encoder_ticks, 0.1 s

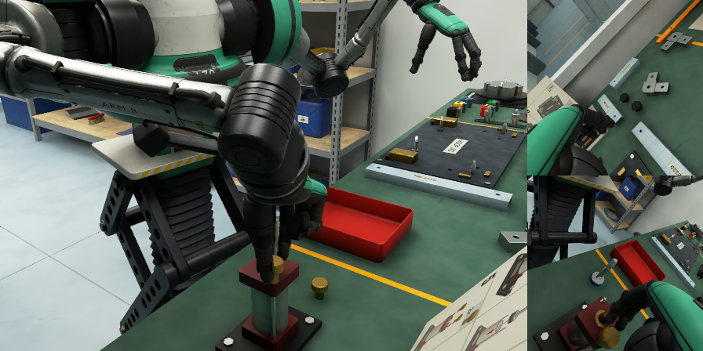R joints 103 44 -107 82 135 -83 -94, 461 -160 147, 0 -1 -100, -58 82 -1, 31, tips 15 23 124, 24 69 125, 7 69 125, -10 40 62, -21 39 56. L joints -14 52 61 130 74 -103 6, 315 447 258, 1 0 -100, -100 0 -1, 96, tips 15 12 123, 21 -106 124, 4 -106 125, -12 -107 122, -28 -104 102. Torso joints 318. Base. Camera 777 -443 435, -69 60 -40, 66 75 -2
3216,2547,836,2978,3586,1107,974,31,15,23,124,24,69,125,7,69,125,-10,40,62,-21,39,56,1884,2644,2738,3529,2889,878,2116,96,15,12,123,21,-106,124,4,-106,125,-12,-107,122,-28,-104,102,318,0,0,2048

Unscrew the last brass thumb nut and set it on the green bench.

3253,2671,802,3134,3539,1335,1273,31,15,23,124,24,70,125,7,70,125,-10,40,65,-21,39,58,1882,2642,2737,3530,2886,880,2115,96,15,12,123,21,-106,124,4,-106,125,-12,-107,122,-28,-104,102,319,0,0,2048
